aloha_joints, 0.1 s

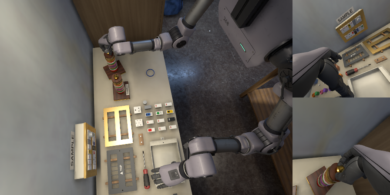R joints 16 1 85 -28 -79 54, 542 -354 225, 0 1 -100, 58 -81 -1, 18, tips 15 30 124, 22 62 126, 5 64 125, -12 42 56, -28 40 52. L joints -9 25 121 18 -73 13, 433 359 258, 0 0 -100, -100 0 0, 96, tips 15 12 123, 26 -105 124, 5 -106 125, -16 -106 122, -40 -102 103. Torso joints 720. Base. Camera 505 304 1062, -11 -34 -93, -95 30 0
[-0.157, 0.438, 2.110, 0.312, -1.273, 0.230, 1.00, 0.015, 0.012, 0.123, 0.026, -0.105, 0.124, 0.005, -0.106, 0.125, -0.016, -0.106, 0.122, -0.040, -0.102, 0.103, 0.284, 0.010, 1.485, -0.497, -1.380, 0.948, 0.19, 0.015, 0.030, 0.124, 0.022, 0.062, 0.126, 0.005, 0.064, 0.125, -0.012, 0.042, 0.056, -0.028, 0.040, 0.052, 0.720, 0.000, 0.000, 0.000]

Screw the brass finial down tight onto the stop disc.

[-0.158, 0.439, 2.111, 0.314, -1.272, 0.231, 1.00, 0.015, 0.012, 0.123, 0.026, -0.105, 0.124, 0.005, -0.106, 0.125, -0.016, -0.106, 0.122, -0.040, -0.102, 0.103, 0.417, -0.037, 1.265, -0.668, -1.590, 1.409, 0.04, 0.017, 0.044, 0.120, 0.021, 0.054, 0.123, 0.005, 0.057, 0.123, -0.012, 0.042, 0.057, -0.027, 0.039, 0.052, 0.720, 0.000, 0.000, 0.000]
